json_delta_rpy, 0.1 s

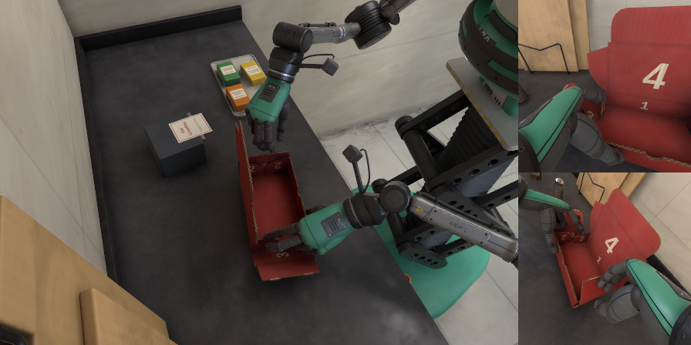R 511 -2 103, -9 10 -99, 73 68 0, 22, tips 15 29 124, 24 65 126, 6 65 126, -10 40 66, -22 39 60. L 512 185 47, 42 -45 -79, -83 -54 -13, 96, tips 16 10 123, 23 -100 126, 7 -106 125, -10 -40 66, -22 -39 60. Base. Camera 632 571 743, -9 -61 -79, -99 15 0

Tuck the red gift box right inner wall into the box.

{"right": {"grip": 0.24}, "left": {"grip": 0.86, "index": {"index_x": 0.0, "index_y": -2.2, "index_z": -0.4}}}
